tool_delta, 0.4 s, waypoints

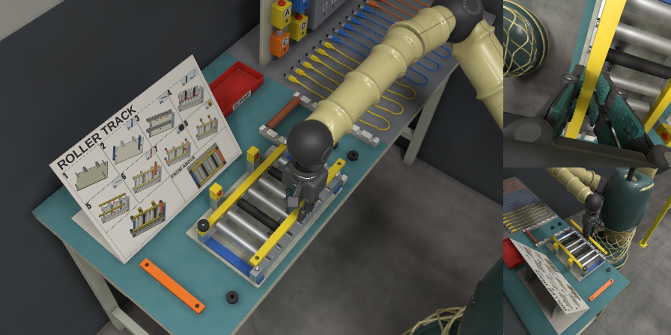R 108 1038 627, 0 100 0, -78 0 63, 18. Base. Camera 1151, 0 82 58, 100 0 0

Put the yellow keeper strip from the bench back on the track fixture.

R500499511500500499491 B500500500
